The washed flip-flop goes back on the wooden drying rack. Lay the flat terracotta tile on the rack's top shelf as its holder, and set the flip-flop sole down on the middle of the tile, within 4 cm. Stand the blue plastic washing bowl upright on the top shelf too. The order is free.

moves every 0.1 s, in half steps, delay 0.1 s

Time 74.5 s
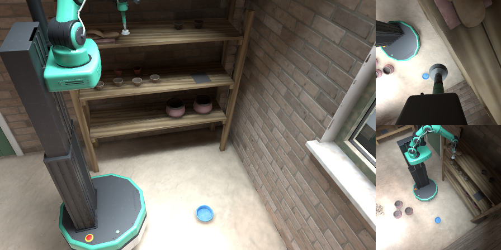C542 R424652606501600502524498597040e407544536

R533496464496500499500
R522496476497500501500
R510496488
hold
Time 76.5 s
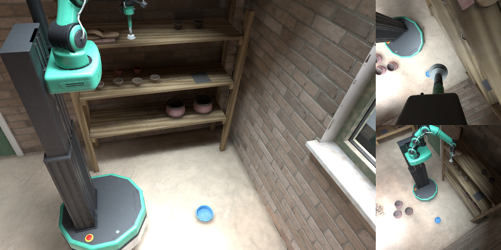C542 R432654597500600500524500597040e410544532

R501538498e501540506
R501544496e503542507
R501546496e502542508
R499540497e501540506
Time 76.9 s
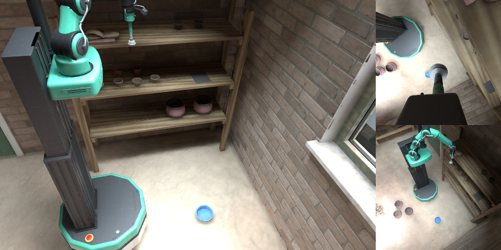C542 R432663597500600500524500597040e410552532

R499534497e499540504
R499534497e501540503
R499534497e501540503
R499536497e501540503
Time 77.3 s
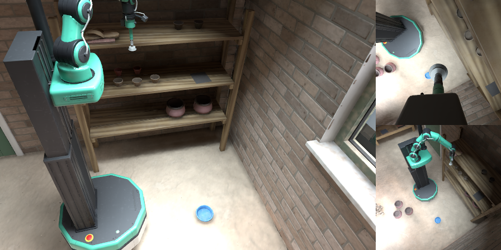C542 R432672597500600500524500597040e410560532

R499536497e501540503
R499534497e501540503
R499538497e499542504
R501538498e501542506
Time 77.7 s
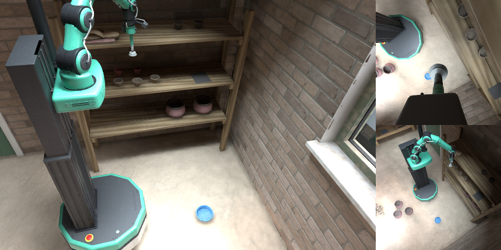C542 R432680597500600500524500597040e410568532

R501538498e501542506
R499536497e501540503
R501538496e501540503
R499534497e501540503
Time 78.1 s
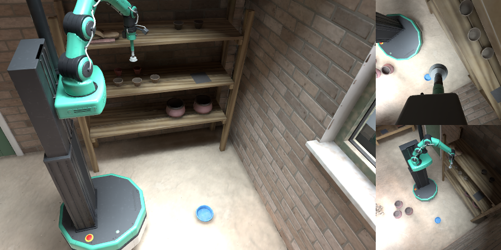C542 R432688597500600500524500597040e410576532

R499534497e501540503
R499536497e501540503
R499538497e501540506
R501534498e501538503
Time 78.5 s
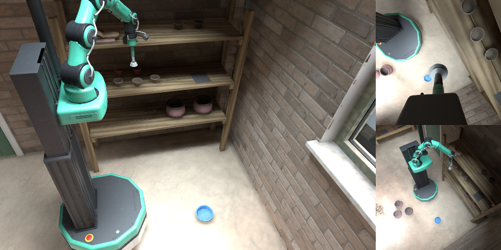C542 R432696597500600500524500597040e410585532

R501534498e501540503
R499536497e501540503
R499538497e499540504
R499534497e501538503
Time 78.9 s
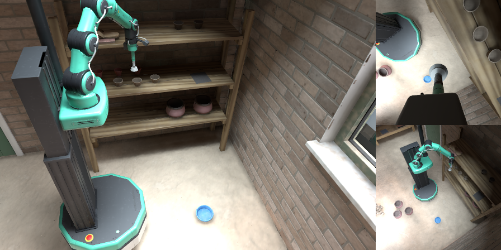C542 R432704597500600500524500597040e410593532

R499534497e501538503
R501534498e501538503
R499536497e501540503
R499536497e501540503
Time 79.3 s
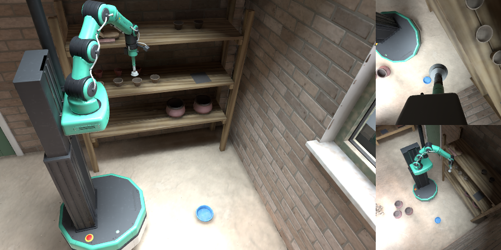C542 R432712597500600500524500597040e410600532

R499534497e501538503
R501536498e501540506
R501536498e501540503
R499536497e501540503
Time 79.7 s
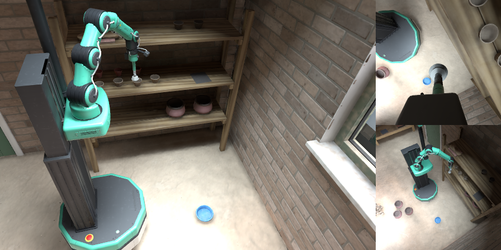C542 R432720597500600500524500597040e410608532

R499534497e501538503
R499534497e501538503
R501536498e501540503
R501538498e501540503
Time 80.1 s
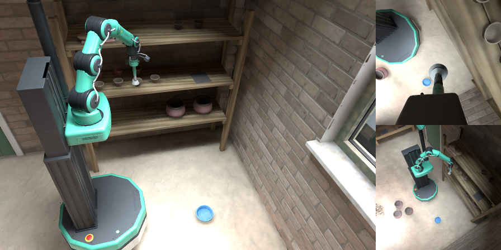C542 R432728597500600500524500597040e410616532

R499536497e501540503
R499536497e501540503
R499534497e501538503
R499530497e501538503
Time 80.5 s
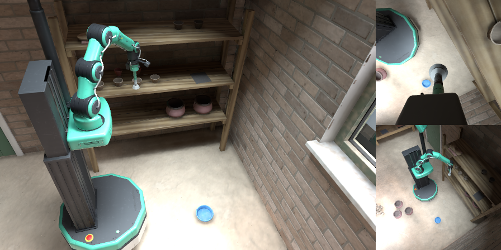C542 R432736597500600500524500597040e410625532

R501524498e498536499
R501516498e500528500
R501508498
hold
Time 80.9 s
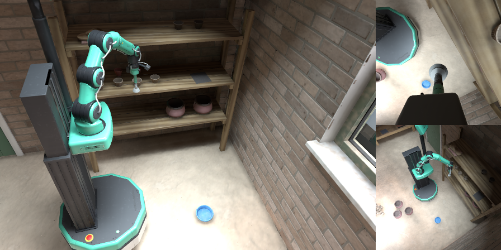C542 R432741597500600500524500597040e410631531

hold
hold
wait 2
R498502499e501506503
R498508499e501512503
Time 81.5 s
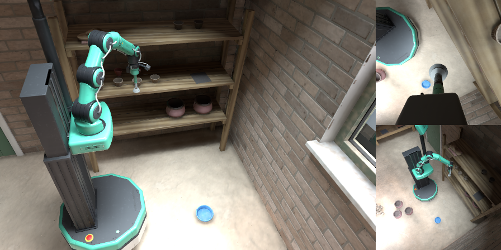C542 R432741597500600500524500597040e410632532

R499516497e501520503
R499524497e501528503
R501530498e501534503
R501536498e501538506
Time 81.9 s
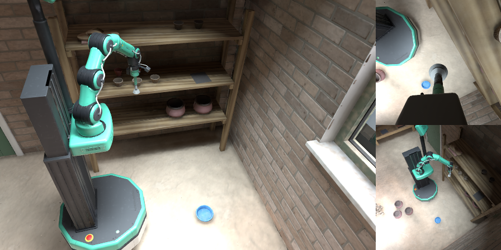C542 R432745597500600500524500597040e410635532

R501544498e503540507
R499544497e503540507
R499540497e501540506
R499534497e501538503
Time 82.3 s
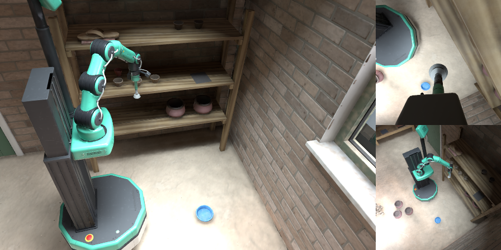C542 R432754597500600500524500597040e411643532

R499532497e501538503
R499534497e501538503
R501534498e501538503
R501536498e501538503
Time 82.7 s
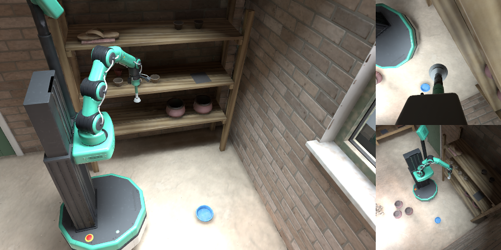C542 R432761597500600500524500597040e410651532

R501534498e501538503
R498534499e501538503
R498536499e501538503
R499532497e501538503
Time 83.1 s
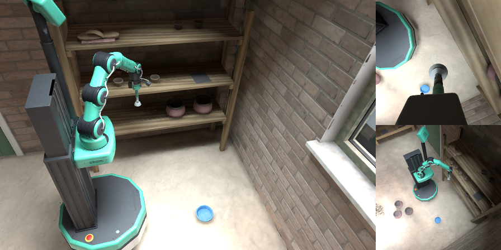C542 R432769597500600500524500597040e411659532

R499534497e501538503
R501536498e501538503
R501536498e501538503
R501534498e501538503
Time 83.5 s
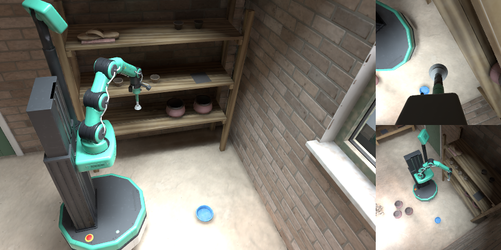C542 R432777597500600500524500597040e410667532

R498532499e501538503
R498534499e501538503
R501532498e501538503
R501536498e501538503
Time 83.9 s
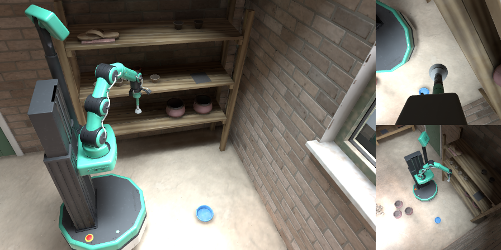C542 R432785597500600500524500597040e410674532

R501538498e501538503
R499534497e501538503
R499534497e501538503
R498532499e499536502
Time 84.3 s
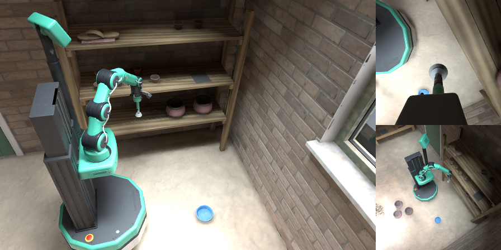C542 R432793597500600500524500597040e411682532

R498534499e501538503
R501534498e501538503
R501534498e501538503
R501534498e501538503
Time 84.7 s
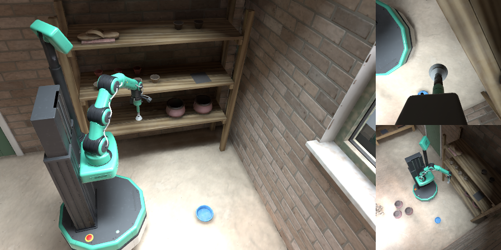C542 R432800597500600500524500597040e410690532

R498536499e501538503
R498536499e501538503
R501536498e501538503
R501536498e501538503
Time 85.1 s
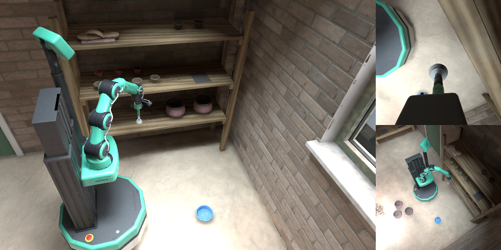C542 R432808597500600500524500597040e410697532

R501534498e501538503
R498532499e499536502
R500530500e499536502
R501532498e501538503
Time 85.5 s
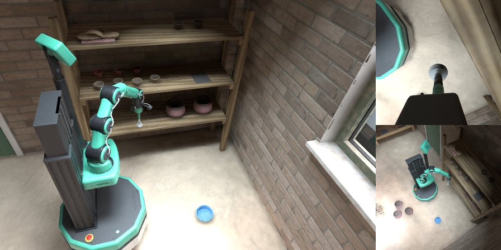C542 R432816597500600500524500597040e410705532

R501534498e501538503
R499534497e501538503
R498530499e500536500
R498522499e498532499
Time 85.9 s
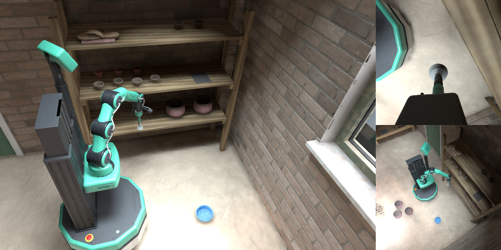C542 R432823597500600500524500597040e410713532

R500512500e500522500
R501506498
hold
hold
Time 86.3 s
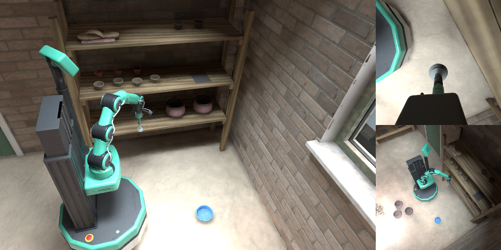C542 R432827597500600500524500597040e410717532

hold
hold
R500506500e501510503
R500514500e501518503
R498522499e501528503
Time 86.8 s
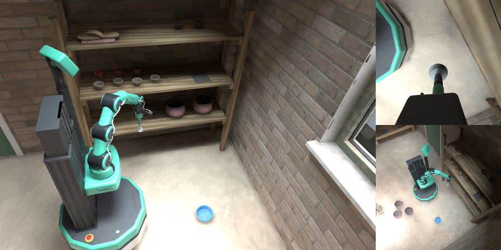C542 R432827597500600500524500597040e410718532

R500530500e501534503
R501540498e501540506
R501546498e503540507
R499542497e501538506
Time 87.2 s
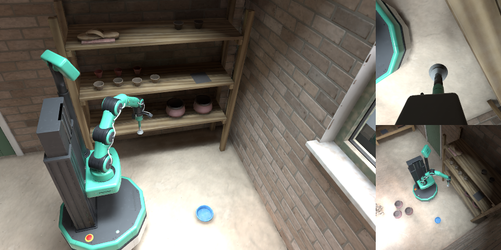C542 R432834597500600500524500597040e410724532

R499534497e501536503
R500532500e501536503
R500534500e501536503
R500530500e499534502
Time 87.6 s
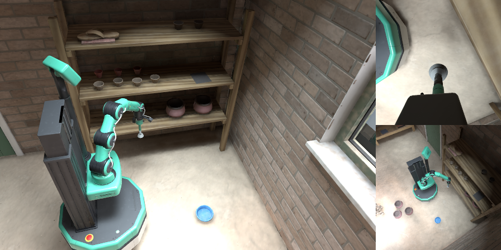C542 R432843597500600500524500597040e411732532

R499530497e500534500
R499532497e499536502
R501536498e501538503
R500536500e501538503
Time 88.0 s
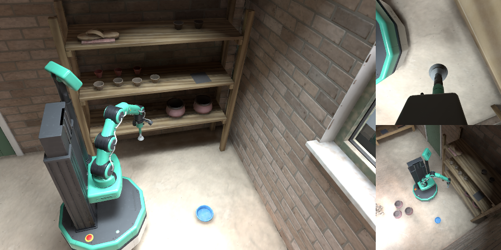C542 R432850597500600500524500597040e410739532

R500532500e501536503
R498530499e499536502
R501532498e501536503
R501532498e501536503
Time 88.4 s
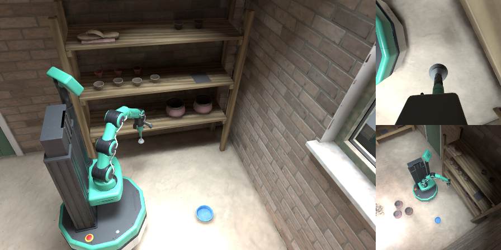C542 R432857597500600500524500597040e410747532

R501534498e501536503
R498532499e501536503
R498534499e501536503
R500534500e501536503
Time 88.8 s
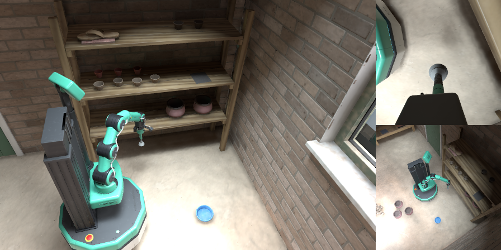C542 R432865597500600500524500597040e410754532

R501534498e501536503
R500532500e501536503
R500532500e501536503
R500532500e501536503
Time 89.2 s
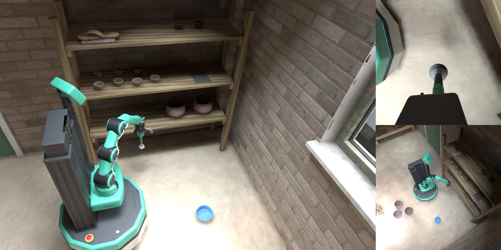C542 R432872597500600500524500597040e410762532

R501532498e500534500
R499534497e501536503
R498530499e499534502
R500530500e499534502
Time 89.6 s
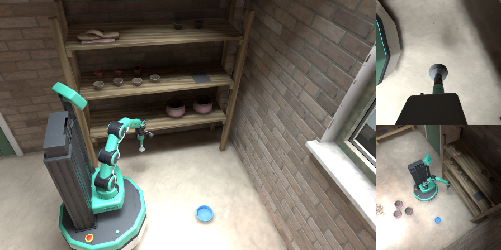C542 R432880597500600500524500597040e410769532

R500532500e501536503
R501534498e501536503
R500532500e501536503
R500530500e500534500
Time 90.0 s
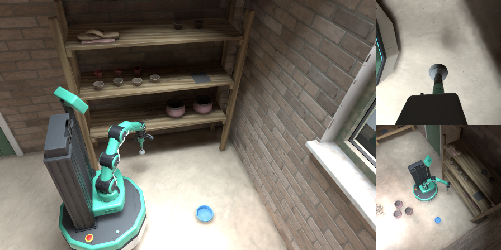C542 R432887597500600500524500597040e410776532

R500524500e498532499
R501514498e499524497
hold
R500500500
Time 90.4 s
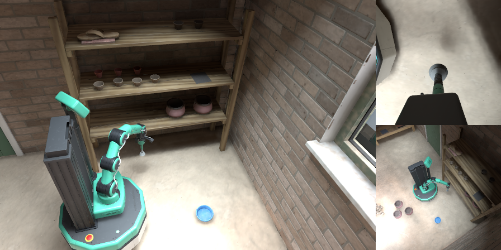C542 R432892597500600500524500597040e410783532

hold
hold
hold
R517506485500506500500
R537512472502510501500
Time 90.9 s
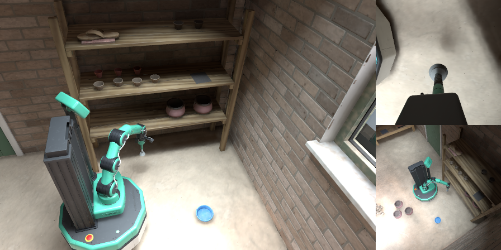C542 R432892597500600500524500597040e410783532

R556518458503514499500
R570522448504518498500
R578528439504522498500
R582528436502522497500
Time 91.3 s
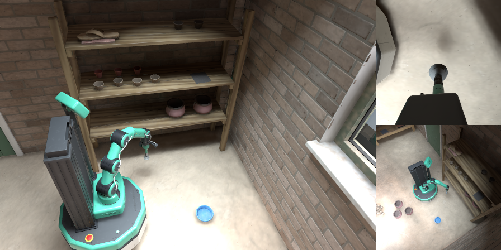C542 R443896589500600502534498594040e415782528

R585528436502522497500
R584528437502522497500
R584528437503522495500
R583530435503522495500
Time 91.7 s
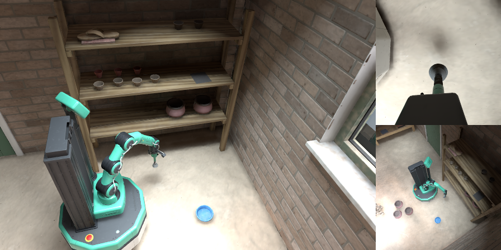C542 R461902575502600504549496587040e423783524

R582528436503522495500
R582528439502522494500
R584528437501522496500
R584528437501522496500
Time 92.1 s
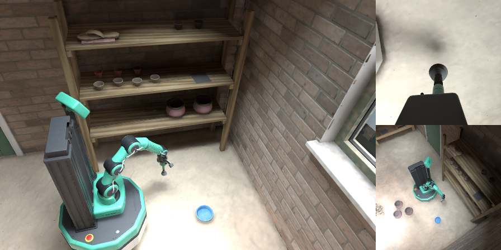C542 R480909561505600506562492578040e432786519

R584526437502522494500
R584528437502522494500
R584528437502522494500
R584528437502522494500
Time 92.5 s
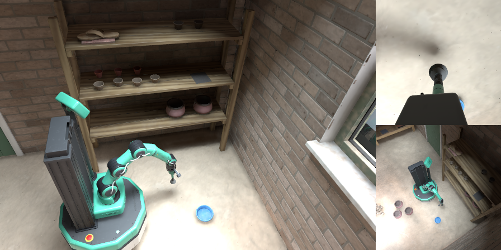C542 R498915548509599506574490567040e443791515

R584526437502522494500
R584526437502522494500
R584528437502522494500
R582528439501522496500
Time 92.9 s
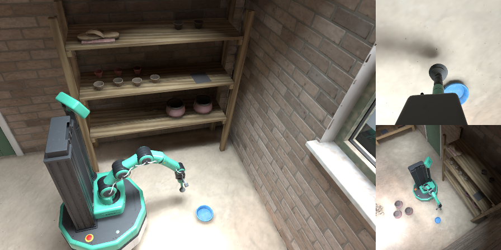C542 R516921534513599505584487553040e453799509

R584528437501522496500
R584528437502522494500
R581534438502522494500
R579538441502524494500
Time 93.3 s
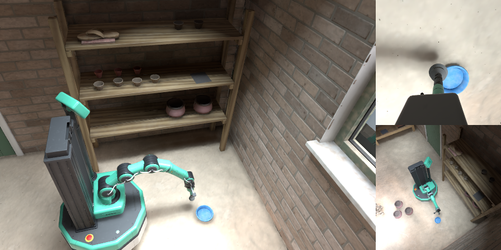C542 R534928521516599504591484539040e463810503

R570546448503524492500
R562552457503522492500
R544556469503520495500
R526556481503516495500
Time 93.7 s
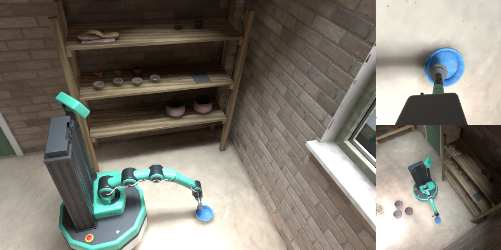C542 R549938509519598503595481523040e470826498

R510548492503512495500
R502536497502508497500
R502516501
R500506500
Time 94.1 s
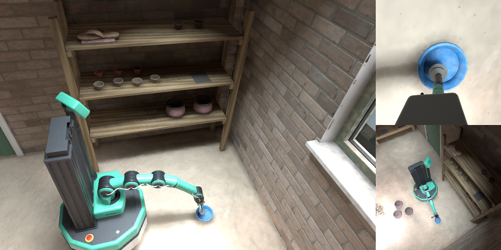C542 R553948507521598503597478513040e472837496

hold
hold
hold
hold
R499498502
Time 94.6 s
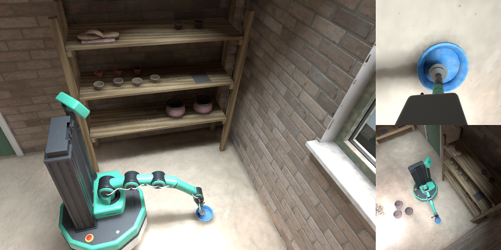C542 R553949507522598503597478513040e473837496

hold
R501498503
hold
hold
hold
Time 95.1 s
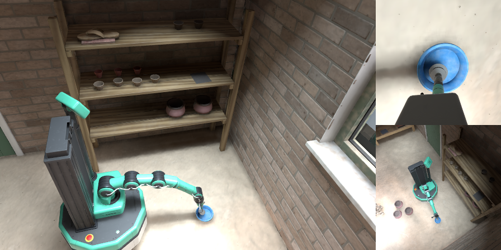C542 R553949507522598503597478513040e473837497

R503516499
R507536497
R505546496
R508542498
R510536499
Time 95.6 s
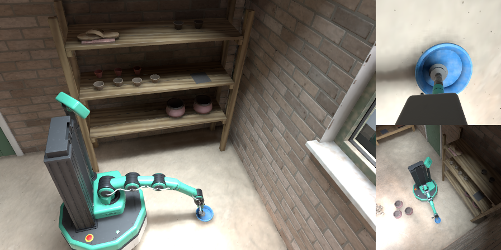C542 R554956507522598503597478513040e473845496

R509526501499500497460
R504514501
R500508500
hold
